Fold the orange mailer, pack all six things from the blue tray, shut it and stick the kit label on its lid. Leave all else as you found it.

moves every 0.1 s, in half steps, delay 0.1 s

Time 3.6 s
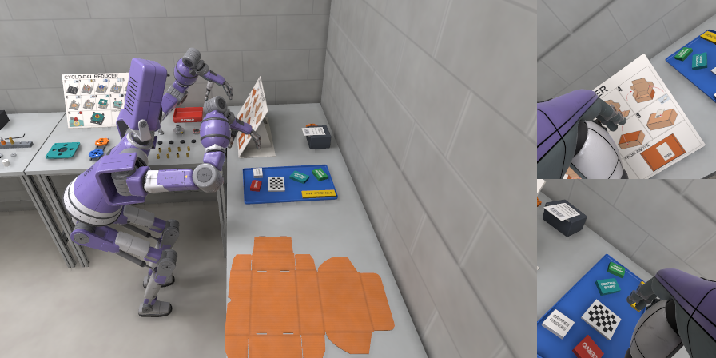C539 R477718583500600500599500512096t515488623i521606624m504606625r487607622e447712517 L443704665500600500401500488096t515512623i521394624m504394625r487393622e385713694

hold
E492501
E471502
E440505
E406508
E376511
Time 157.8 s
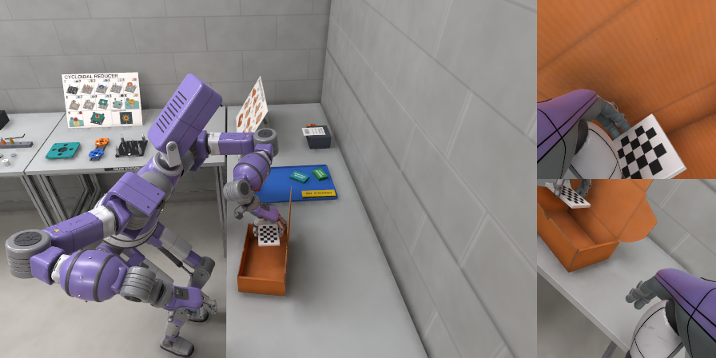C539 R449738397500600500597500526096t515488623i524606624m506606626r490540566e354682404 L502747479500600500400500495070t515496624i524411625m506411625r490457555e500693547

L484512415500518500500e485500428
L487522429498516499500
L492538448498512499500
L495550469498508499500
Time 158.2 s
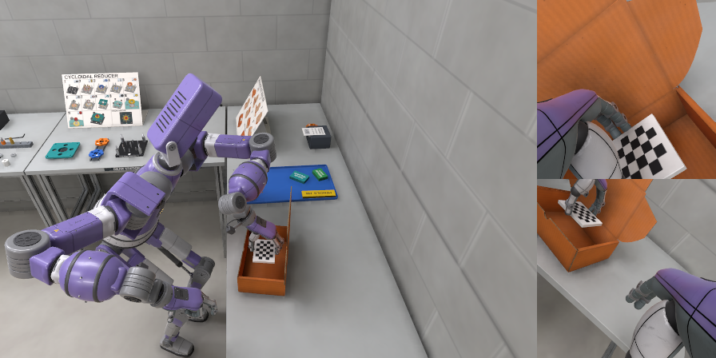C539 R449738397500600500597500526096t515488623i524606624m506606626r490540566e354681404 L499750462500600500400500508070t515496624i524411625m506411625r490457555e497695535

L498562485
L499568495
L500566500
L499558502
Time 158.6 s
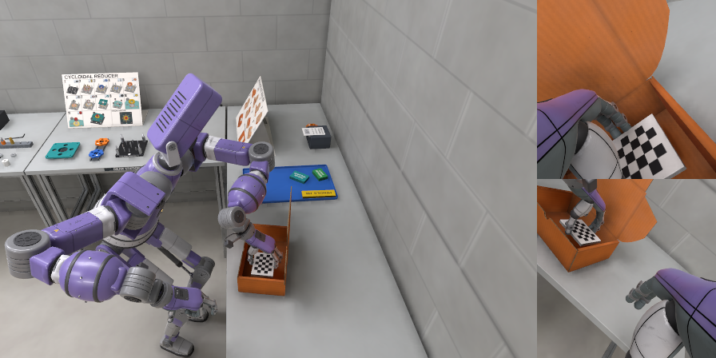C539 R449738397500600500597500526096t515488623i524606624m506606626r490540566e354681404 L499764459500600500401500510070t515496624i524411625m506411625r490457555e497703533

L500542500
L500532500
L500516500
hold
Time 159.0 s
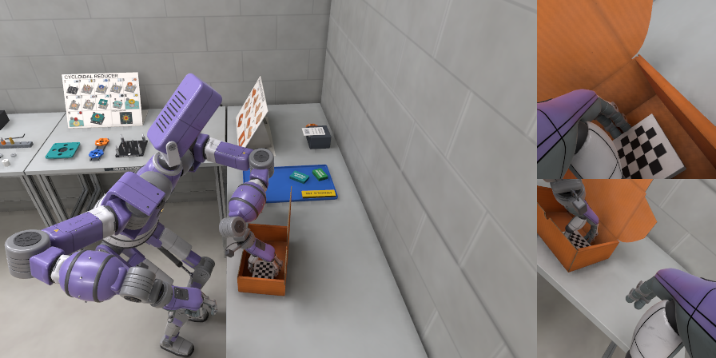C539 R449738397500600500597500526096t515488623i524606624m506606626r490540566e354681404 L499772459500600500401500510070t515496624i524411625m506411625r490457555e497708532

hold
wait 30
Lt501483500i499508500m500508498
Lt500493500i500503500m500503499
Lt500501500i500499500m500499500
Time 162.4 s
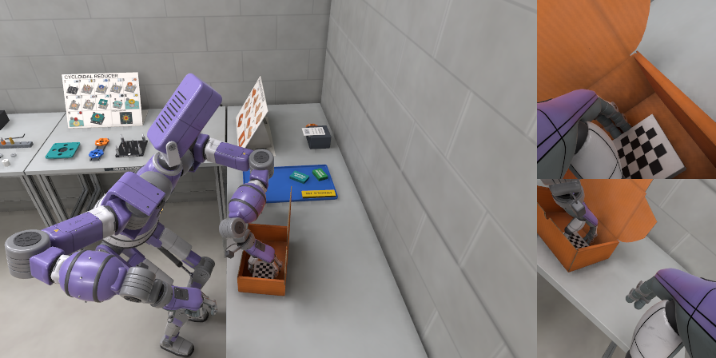C539 R449738397500600500597500526096t515488623i524606624m506606626r490540566e354681404 L499772459500600500401500510070t515496624i524411625m506411625r490457555e497708532

Lt500501500i500499500
Lt500502500i500498500m500498501
Lt500502500i500498500m500498500
Lt500504500i500495500m500495500r500500501
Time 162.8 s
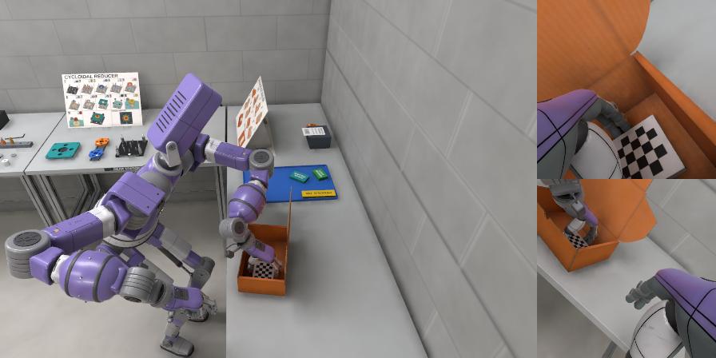C539 R449738397500600500597500526096t515488623i524606624m506606626r490540566e354681404 L499772459500600500401500510075t515499624i524409625m506409625r490457555e497708532

Lt500509500i500491500m500490500r500502505
Lt500512499i500490500m500487500r500501505
Lt500509499r500501505
Li500495499r500501505
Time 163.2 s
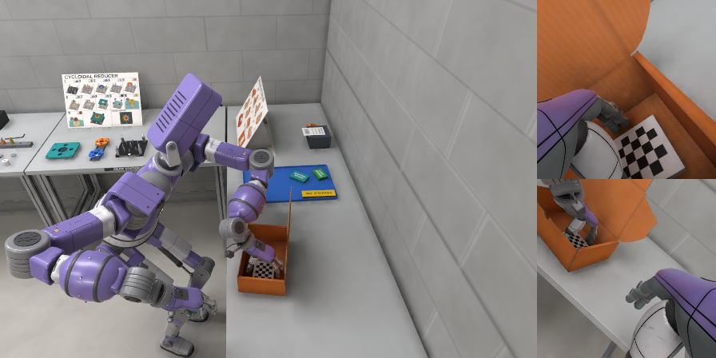C539 R449738397500600500597500526096t515488623i524606624m506606626r490540566e354681404 L499772459500600500401500510096t515511623i524398625m506396625r490458560e497708532

Lr500501505
L500498500r500501504
L500482500
L500460500
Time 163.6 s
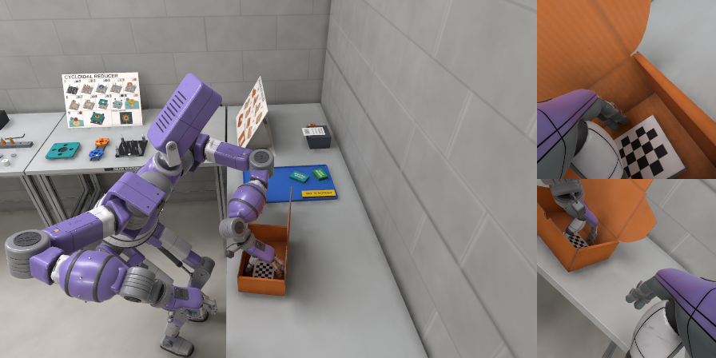C539 R449738397500600500597500526096t515488623i524606624m506606626r490540566e354681404 L499771459500600500401500510096t515512623i524395624m506395625r490459565e497707532

L500434500
L501416503
L500410519500502500500e505448522
L501420540500504500500e508450540
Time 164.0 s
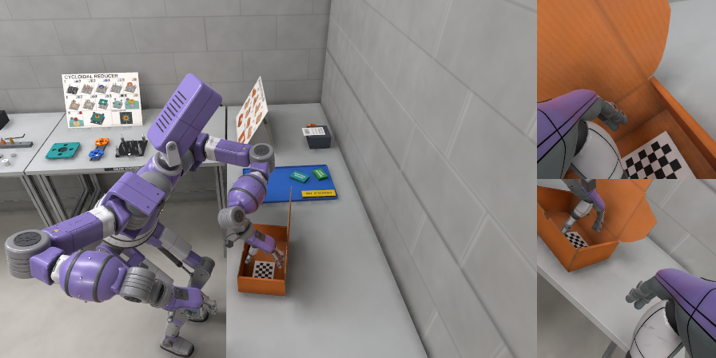C539 R449738397500600500597500526096t515488623i524606624m506606626r490540566e354681404 L499755460500600499401501511096t515512623i524395624m506395625r490459566e498699535

L503444568500506500500e514462569
L504470589502508501500e514480588
L505488608502510501500e514494616
L507496624501510503500e504494636
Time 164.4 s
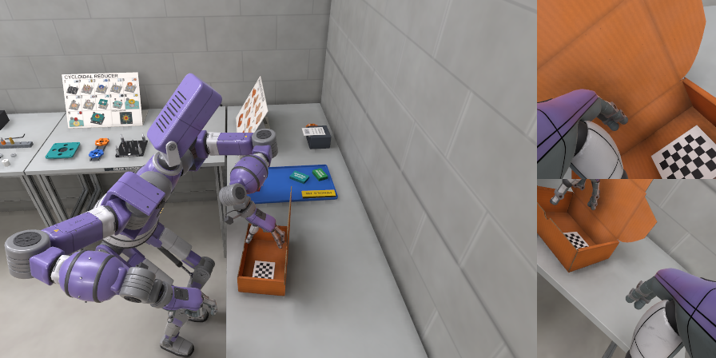C539 R449738397500600500597500526096t515488623i524606624m506606626r490540566e354681404 L500747478501600499401501516096t515512623i524395624m506395625r490459566e501694553

L508502633501512503500
L514498635502512501500
L517500630502512501500
L524500622502510501500e442510650
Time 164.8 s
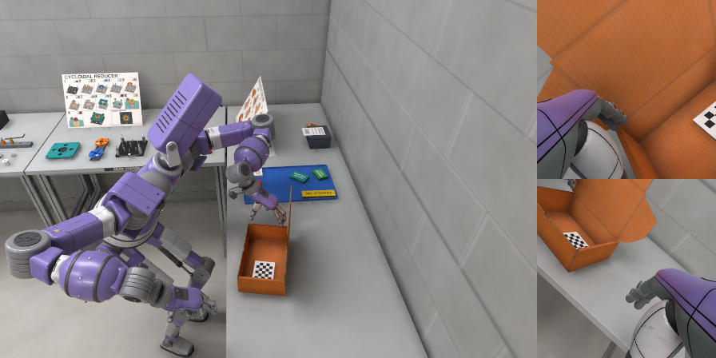C539 R449738397500600500597500526096t515488623i524606624m506606626r490540566e354682404 L502747505500600499403500525096t515512623i524395624m506395625r490459566e496695585

L531502622500510500500e421508649
L536502625500512500500
L540504623500512500500
L543508618502510501500
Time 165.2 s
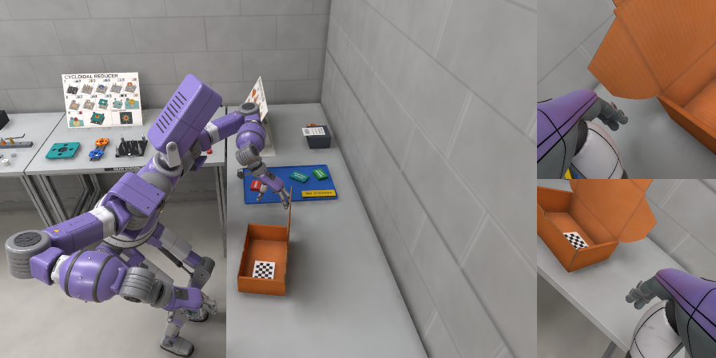C539 R449738397500600500597500526096t515488623i524606624m506606626r490540566e354682404 L509747530500600499406500533096t515512623i524395624m506395625r490459566e477698614

L549510616502510501500
L554512619500512500500
L557514621500512500500
L559514622501512498500
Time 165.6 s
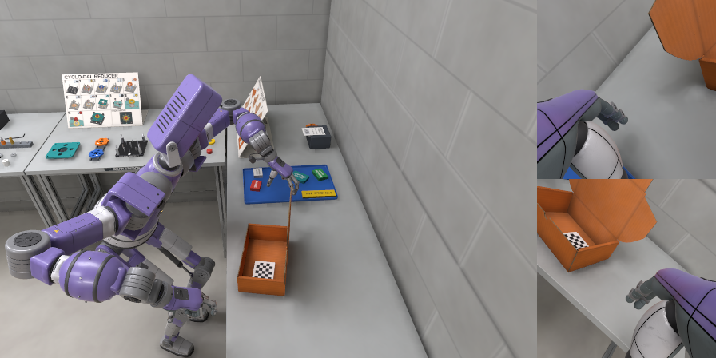C539 R449738397500600500597500526096t515488623i524606624m506606626r490540566e354682404 L520750555500600499408500540096t515512623i524395624m506395625r490459566e457703629

L556514616501512498500
L555514610501510498500
L555514613500510500500
L558514620500512500500
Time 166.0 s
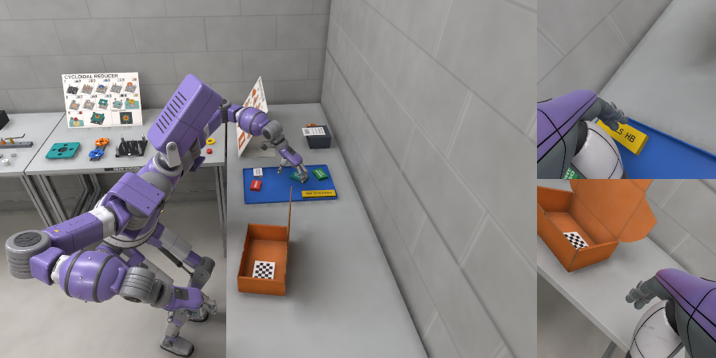C539 R449738397500600500597500526096t515488623i524606624m506606626r490540566e354682404 L532753578500600499412500547096t515512623i524395624m506395625r490459566e449703632

L553514609501512498500
L545510591501510498500
L529506557
L510502522
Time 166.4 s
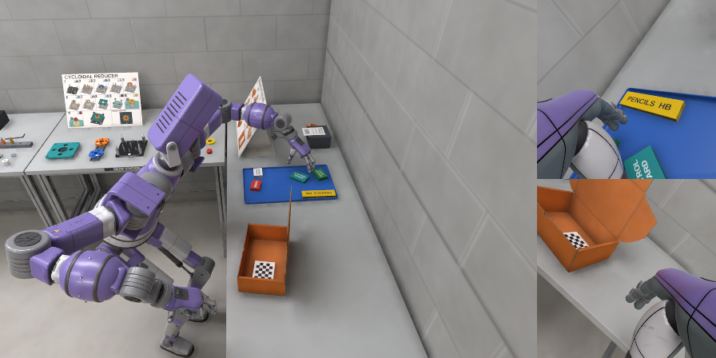C539 R449738397500600500597500526096t515488623i524606624m506606626r490540566e354682404 L541755597500600499415500553096t515512623i524395624m506395625r490459566e450704631

hold
hold
hold
hold
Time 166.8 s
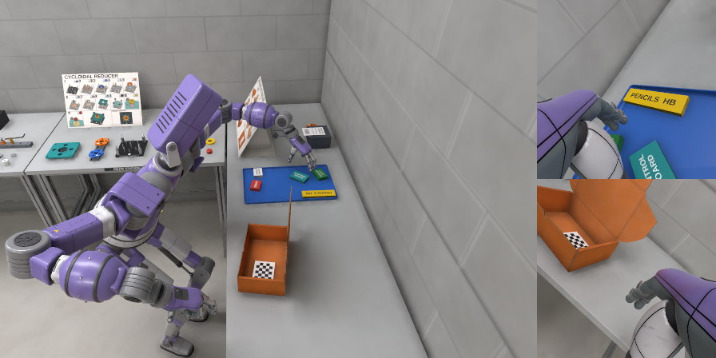C539 R449738397500600500597500526096t515488623i524606624m506606626r490540566e354682404 L541755598500600499415500553096t515512623i524395624m506395625r490459566e450704631

hold
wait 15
L500518500
L500538500
L500550500
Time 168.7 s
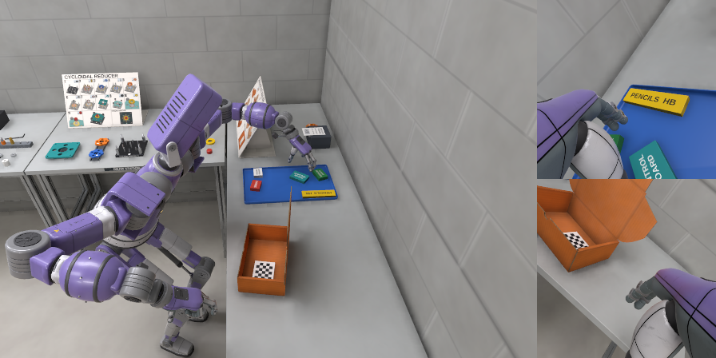C539 R449738397500600500597500526096t515488623i524606624m506606626r490540566e354682404 L541757597500600499415500553096t515512623i524395624m506395625r490459566e451704631

L500548500
L499548502
L499546502
L500536500
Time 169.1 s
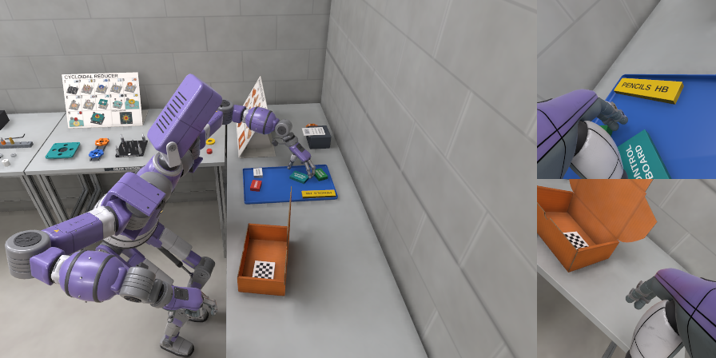C539 R449738397500600500597500526096t515488623i524606624m506606626r490540566e354682404 L541767598500600499415500553096t515512623i524395624m506395625r490459566e452705631

L500528500
hold
L500504500
hold
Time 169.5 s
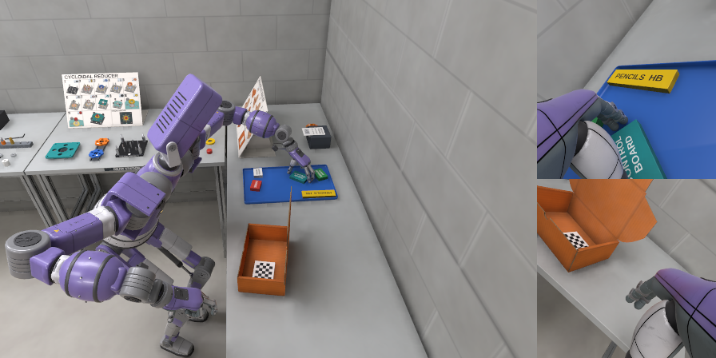C539 R449738397500600500597500526096t515488623i524606624m506606626r490540566e354682404 L541772598500600499415500553096t515512623i524395624m506395625r490459566e452706631

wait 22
Lt500498501i500506501m500503500
Lt500496501i500508501m500505500
Lt500496501i500508501
Lt500494501i500505500m500505500
Li500505500m500505500
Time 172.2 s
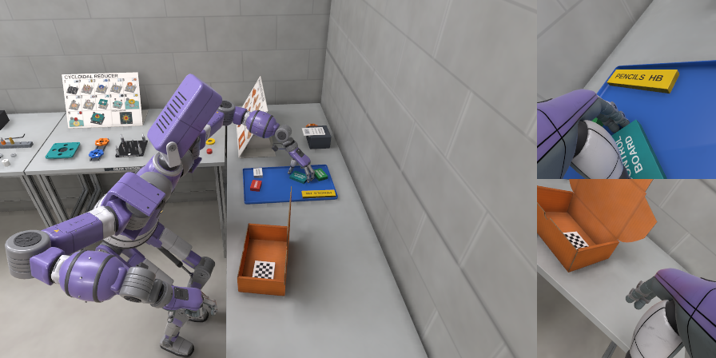C539 R449738397500600500597500526096t515488623i524606624m506606626r490540566e354682404 L541772598500600499415500553092t515508624i524403625m506399625r490459566e452706631

Lt500496500i500505500m500505500
Li500505500m500505500
Li500505500m500505500
Lt500499499i500505500m500505500
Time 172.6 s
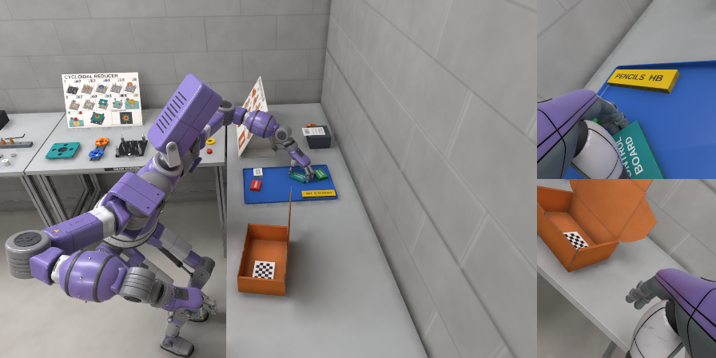C539 R449738397500600500597500526096t515488623i524606624m506606626r490540566e354682404 L541772598500600499415500553081t515503625i524409625m506405625r490459566e452706631

Lt500501500i499500500m500505500
Li500499500m500505500
Lm500505500
Lm500501500
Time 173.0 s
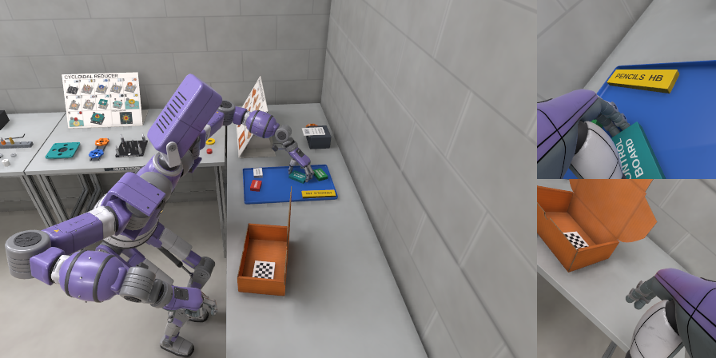C539 R449738397500600500597500526096t515488623i524606624m506606626r490540566e354682404 L541772598500600499415500553080t515505624i524410625m506412625r490459566e452706631

Lt500492501i500503500m500502500
Lt501484502i499507501m500505500r500500497
Lt501480502i499509500m500508499
Li499509500m500509499r500500497
Lt500483501m500510499r500500497
hold
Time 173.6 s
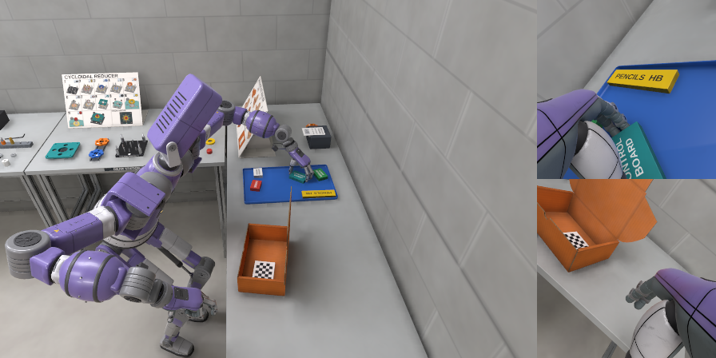C539 R449738397500600500597500526096t515488623i524606624m506606626r490540566e354682404 L541772598500600499415500553075t515502625i524412625m506411625r490459562e452706631

Lr500500497
Lr500499497
hold
Lr500499497
hold
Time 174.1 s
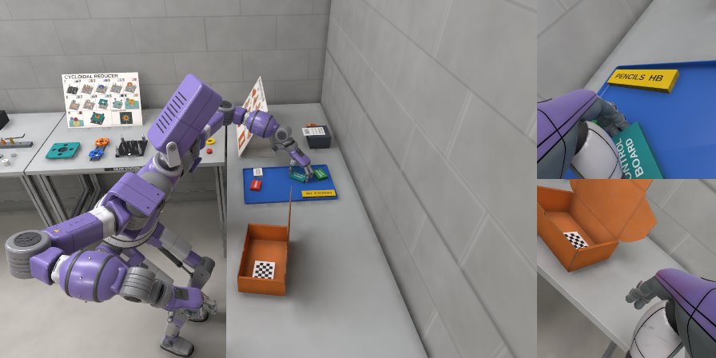C539 R449738397500600500597500526096t515488623i524606624m506606626r490540566e354682404 L541772598500600499415500553075t515502625i524412625m506411625r490458558e452706631

hold
Lr500499499
L500496500
L500486500
L500472500
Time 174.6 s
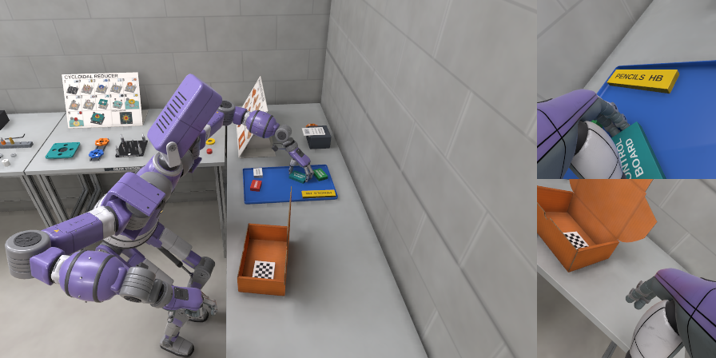C539 R449738397500600500597500526096t515488623i524606624m506606626r490540566e354682404 L541771598500600499415500553075t515502625i524412625m506411625r490457556e452705631

L500448500
L498428496
L490420485
L478426468500498500500
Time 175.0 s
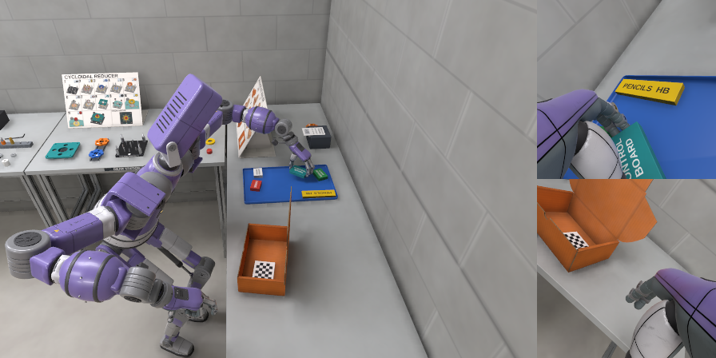C539 R449738397500600500597500526096t515488623i524606624m506606626r490540566e354682404 L541760597500600499415501553075t515502625i524412625m506411625r490457556e450704632

L464440440500494500500
L448460419502492501500
L440478405500490500500
L439488400499490502500t499483501i500508500
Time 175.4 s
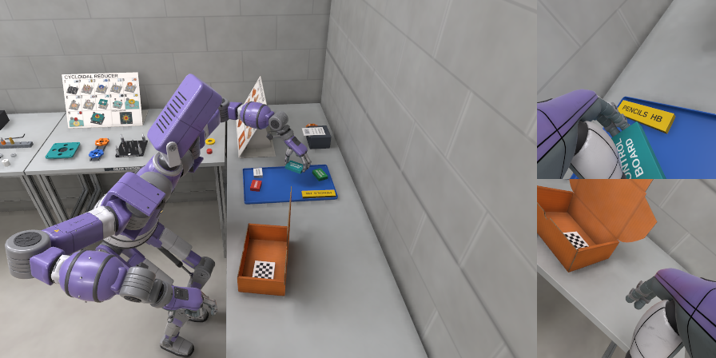C539 R449738397500600500597500526096t515488623i524606624m506606626r490540566e354682404 L532749584500600500413500549075t515502625i524412625m506411625r490457556e446703633

L439492388499488502500
L444494380499488502500
L452496375499488502500
Re500500500 L458496372499488502500e590496459
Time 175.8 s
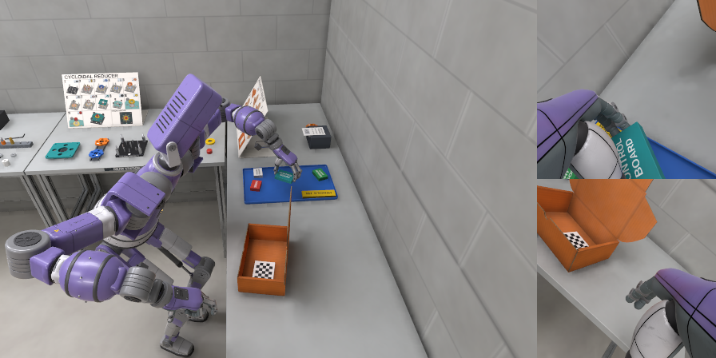C539 R449738397500600500597500526096t515488623i524606624m506606626r490540566e354682404 L520747561500600500409500542075t514502625i524412625m506411625r490457556e454703630

L463496377499488502500
L462494381500490500500
L458498381500490500500
L456500375498490499500e611490390
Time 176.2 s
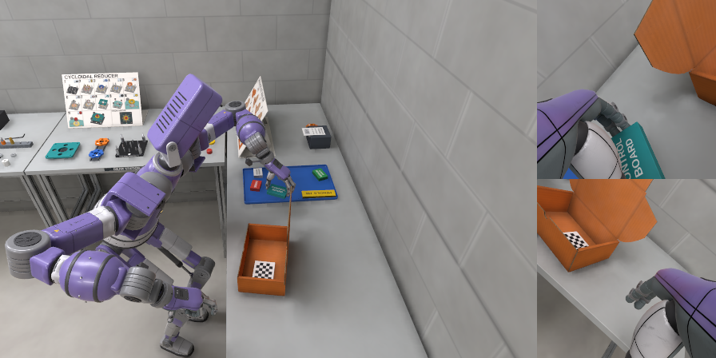C539 R449738397500600500597500526096t515488623i524606624m506606626r490540566e354682404 L512746535500600500406500534075t514502625i524412625m506411625r490457556e476702616

L462500374497488501500
L468500371499488502500t501484501
L475500368500488500500
L482502368500488500500e560496340
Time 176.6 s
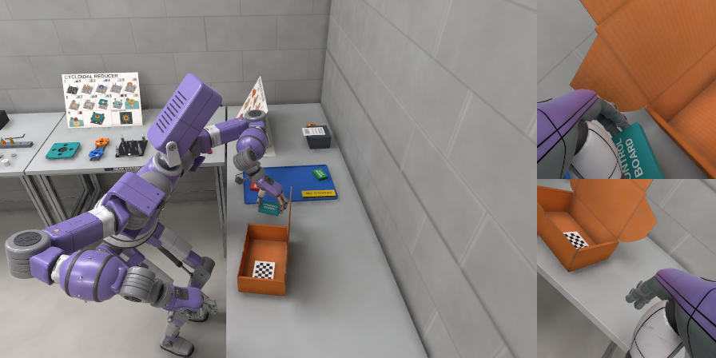C539 R449738397500600500597500526096t515488623i524606624m506606626r490540566e354682404 L505746509500600500403500526075t514502625i524412625m506411625r490457556e496701586

L485502371500490500500e538492345
L485500374500490500500e521494354
L486500372498490499500e506498356
L485502374498488499500e492502359
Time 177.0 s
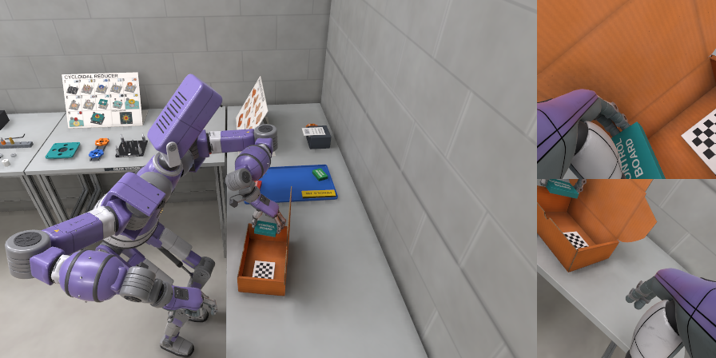C539 R449738397500600500597500526096t515488623i524606624m506606626r490540566e354682404 L501747483500600500402500518075t514502625i524412625m506412625r490457556e501700555

L486500381498490499500e481498369
L487500401500492500500e478498398
L495502446t502483501
L500500481498498499500
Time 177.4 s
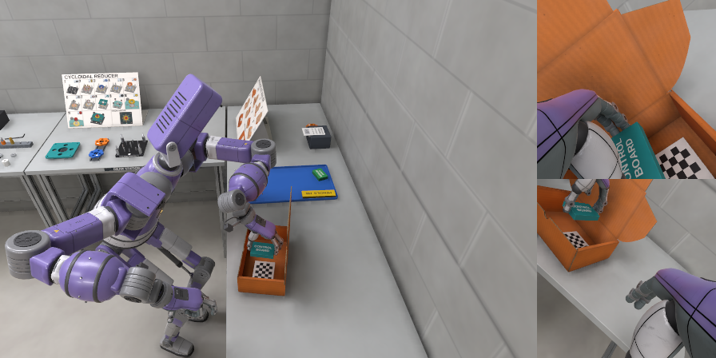C539 R449738397500600500597500526096t515488623i524606624m506606626r490540566e354682404 L499747460499600501401499511075t514502625i524412625m506412625r490457556e497700534

hold
hold
hold
hold
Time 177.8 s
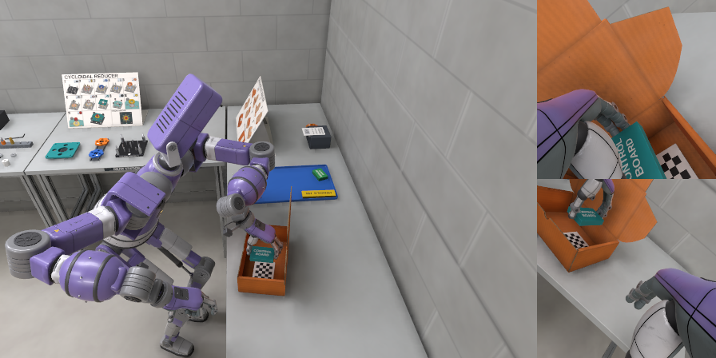C539 R449738397500600500597500526096t515488623i524606624m506606626r490540566e354682404 L499747459500600500401500510075t515502625i524412625m506412625r490457556e497700534

hold
hold
hold
hold
L500500500
Lt499484501
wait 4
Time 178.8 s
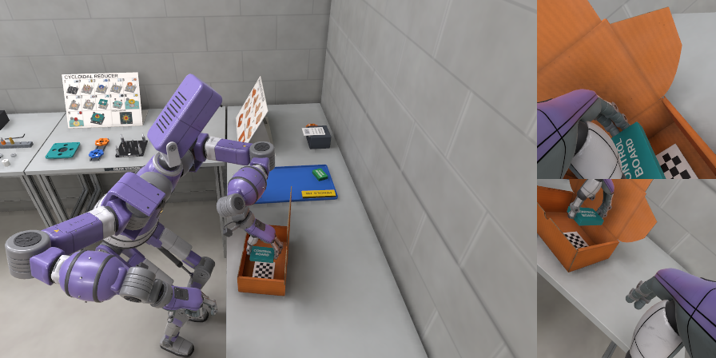C539 R449738397500600500597500526096t515488623i524606624m506606626r490540566e354682404 L499747459500600500401500511075t514502625i524412625m506412625r490457556e497700534

hold
L500504500
L500524500
L500548500
L500564500
L500568500
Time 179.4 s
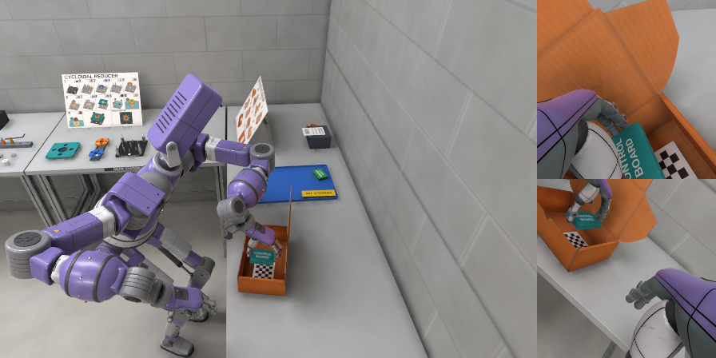C539 R449738397500600500597500526096t515488623i524606624m506606626r490540566e354682404 L499754459500600500401500511075t514502625i524412625m506412625r490457556e498705534

L500564500e498530499
L500558500e498522499
L500544500
L498532499
